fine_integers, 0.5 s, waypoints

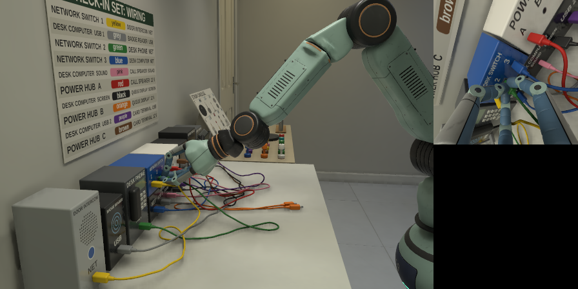R 646 85 108, 87 -7 -49, -49 5 -87, 2, tips 0 -1 142, 13 3 145, -12 6 145. Base. Camera 354 903 381, 18 -96 -22, -98 -19 -1
64615,8518,10826,-15129,16526,-9543,214,0,-62,14173,1266,317,14525,-1191,647,14520,0,0,0

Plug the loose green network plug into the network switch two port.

65624,8504,10793,-15082,16544,-9605,2594,0,1638,12873,-2034,-1183,11825,2009,-1153,11820,-18,-2,0
